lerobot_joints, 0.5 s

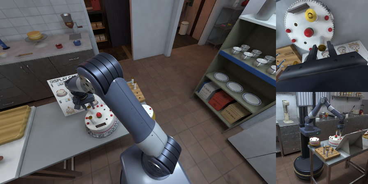R joints -33 46 74 0 59 32, 494 285 165, 0 0 -100, -1 100 0, 35. Torso joints 537. Base. Camera 13 126 779, 60 -24 -76, -37 -93 0
{"j1.pos": -33.2, "j2.pos": 46.4, "j3.pos": 74.1, "j4.pos": 0.2, "j5.pos": 59.4, "j6.pos": 32.4, "grip.pos": 32, "t1.pos": 537.4, "forward.pos": 0.0, "left.pos": 0.0, "turn_left.pos": 0.0}

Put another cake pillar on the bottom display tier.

{"j1.pos": -26.5, "j2.pos": 40.6, "j3.pos": 73.1, "j4.pos": 0.1, "j5.pos": 66.2, "j6.pos": 26.1, "grip.pos": 40, "t1.pos": 537.3, "forward.pos": -0.1, "left.pos": 0.0, "turn_left.pos": 0.0}
